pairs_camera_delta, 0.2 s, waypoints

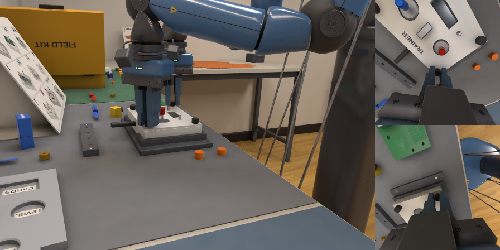R -40 -66 787, -3 95 30, 98 -4 22, 14. L -81 -11 612, -2 95 30, 87 16 -46, 15. Base. Camera 238, 3 -95 -30

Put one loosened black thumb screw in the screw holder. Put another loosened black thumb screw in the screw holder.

R: position x=+0 y=+0 z=+0 rotation rx=+0.7 ry=-25.7 rz=-8.1 grip=-7 | L: position x=+0 y=+0 z=+0 rotation rx=+0.7 ry=-25.7 rz=-8.1 grip=-6 | base forward=+0 left=+0 turn_left=+0.0
